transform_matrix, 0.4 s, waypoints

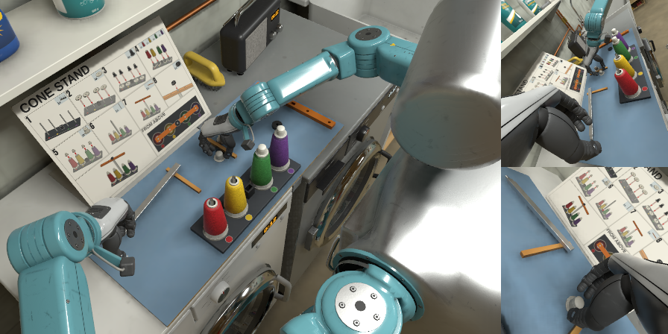R 553 -44 36, 0 0 -100, 94 34 0, 28, tips 15 25 125, 21 68 125, 4 68 125. L 444 313 213, -1 0 -100, -57 82 0, 28, tips 15 -25 125, 21 -68 126, 4 -69 126. Base. Camera 64 435 859, 38 -47 -79, -78 -62 0
right matrix: -0.340 0.940 0.001 0.553 0.940 0.340 0.000 -0.044 0.000 0.000 -1.000 0.036; gripper: 0.028; thumb: 0.015 0.025 0.125; index: 0.021 0.068 0.125; middle: 0.004 0.068 0.125
left matrix: -0.819 -0.573 -0.005 0.444 -0.573 0.819 -0.002 0.313 0.005 0.002 -1.000 0.213; gripper: 0.028; thumb: 0.015 -0.025 0.125; index: 0.021 -0.068 0.126; middle: 0.004 -0.069 0.126
base: 0.000 0.000 0.000

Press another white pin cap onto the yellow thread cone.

right matrix: -0.340 0.940 0.007 0.554 0.940 0.340 -0.001 -0.044 -0.003 0.007 -1.000 0.027; thumb: 0.015 0.024 0.125
left matrix: -0.819 -0.573 -0.005 0.443 -0.573 0.819 -0.002 0.313 0.005 0.002 -1.000 0.213; middle: 0.004 -0.068 0.126
